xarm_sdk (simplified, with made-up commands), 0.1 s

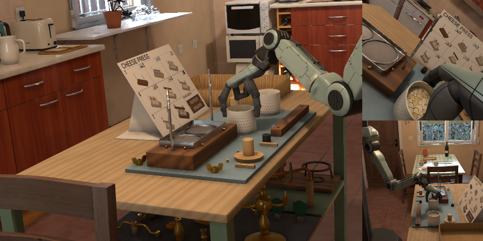R 609 -344 81, 0 0 -100, 100 -9 0, 87, tips 20 3 149, 30 109 150, 8 108 150, -14 49 71. Base. Camera 87 1520 574, 36 -90 -25, -93 -35 -8
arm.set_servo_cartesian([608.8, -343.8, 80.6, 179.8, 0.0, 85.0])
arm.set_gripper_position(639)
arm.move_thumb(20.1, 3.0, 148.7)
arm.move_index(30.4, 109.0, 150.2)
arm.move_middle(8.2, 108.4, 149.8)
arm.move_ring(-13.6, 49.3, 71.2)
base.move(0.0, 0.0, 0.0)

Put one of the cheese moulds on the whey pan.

arm.set_servo_cartesian([607.4, -342.3, 105.4, 179.7, 0.1, 85.0])
arm.set_gripper_position(530)
arm.move_thumb(20.9, 24.3, 148.7)
arm.move_index(29.6, 98.6, 150.8)
arm.move_middle(8.2, 96.9, 148.7)
arm.move_ring(-13.6, 50.3, 68.2)
